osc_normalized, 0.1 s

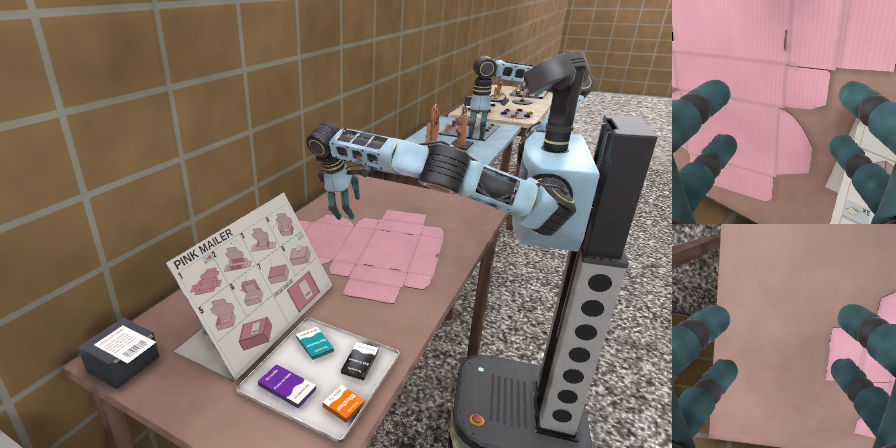R 265 -392 301, 0 0 -100, 0 100 0, 59, tips 19 -38 131, 19 38 131, -19 38 131, -19 -38 131. L 565 195 240, -17 -34 -93, -5 94 -33, 60, tips 19 38 131, 19 -38 131, -19 -38 131, -19 37 131. Base. Camera 220 1323 789, 28 -84 -46, -95 -31 -2

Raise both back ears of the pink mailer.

[0.024, -0.009, -0.003, 0.037, -0.015, -0.013, -0.07, 0.000, 0.000, 0.000, 0.000, 0.000, 0.000, 0.000, 0.000, 0.000, 0.000, 0.000, 0.000, 0.000, 0.000, 0.000, 0.000, 0.000, 0.000, -0.07, 0.000, 0.000, 0.000, 0.000, 0.000, 0.000, 0.000, 0.000, 0.000, 0.000, 0.000, 0.000, 0.000, 0.000, 0.000]
